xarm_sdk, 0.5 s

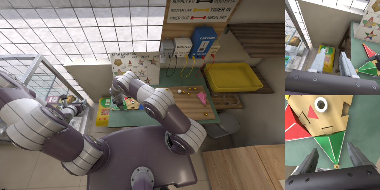R 424 103 39, 0 0 -100, -99 -16 0, 79. L 418 345 200, 78 -7 -62, -9 -100 0, 40. Base. Camera 9 -8 880, 50 -8 -86, -16 -99 0
right.set_servo_cartesian([424.3, 102.5, 39.3, -179.9, -0.1, -80.9])
right.set_gripper_position(715)
left.set_servo_cartesian([418.2, 345.2, 200.0, 179.6, -51.5, -4.9])
left.set_gripper_position(360)
base.move(0.0, 0.0, 0.0)

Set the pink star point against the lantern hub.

right.set_servo_cartesian([418.5, -1.0, 85.2, -180.2, -0.2, -94.8])
left.set_servo_cartesian([418.1, 344.9, 200.2, 179.7, -51.5, -5.0])
